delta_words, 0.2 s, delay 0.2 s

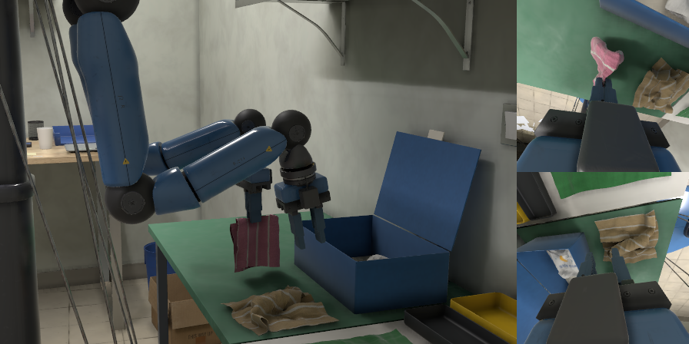R 103 358 1240, 18 98 10, -93 21 -31, 33. L -9 386 1526, 5 100 2, 45 0 -89, 5. Base. Camera 1334, 0 18 98, 100 0 0

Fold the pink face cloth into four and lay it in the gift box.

R right 0 L down 1 open 2 B500500500
